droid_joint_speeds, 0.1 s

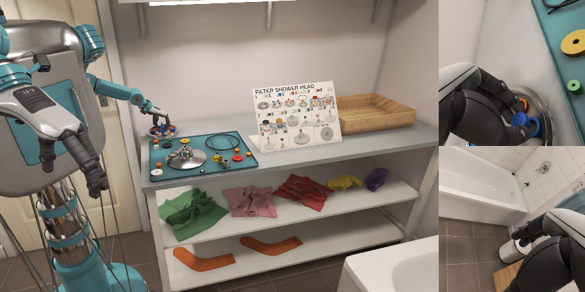R joints 66 32 -34 107 43 -109 39, 524 -216 1229, 0 0 -100, 100 0 0, 96, tips 15 -12 123, 21 106 124, 4 106 125. L joints -59 13 51 93 49 -27 11, -31 628 843, 0 0 -100, -47 -88 0, 14, tips 15 -32 124, 24 -62 126, 6 -61 125. Torso joints 430. Base. Camera 898 -427 1465, -43 77 -47, 88 48 -3

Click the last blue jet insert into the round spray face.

[-0.02, 0.01, 0.00, 0.00, 0.00, 0.01, 0.00, 0.00, 0.000, 0.000, 0.000, 0.000, 0.000, 0.000, 0.000, 0.000, 0.000, 0.29, -0.10, 0.09, -0.17, 0.05, -0.08, -0.36, 1.00, 0.000, 0.000, 0.000, 0.000, 0.000, 0.000, 0.000, 0.000, 0.000, 0.005, 0.000, 0.000, 0.00]
